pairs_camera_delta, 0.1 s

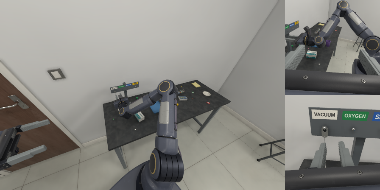R -202 6 803, -40 -51 76, 90 -36 24, 25. L -355 140 339, 83 -24 51, 55 50 -66, 110. Base. Camera 780, 0 -76 -65

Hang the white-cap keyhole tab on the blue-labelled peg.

R: position x=-14 y=-4 z=-16 rotation rx=+2.5 ry=-3.3 rz=+7.0 | L: position x=+0 y=+0 z=+0 rotation rx=+0.1 ry=+0.0 rz=+0.0 | base forward=+0 left=+0 turn_left=+0.0
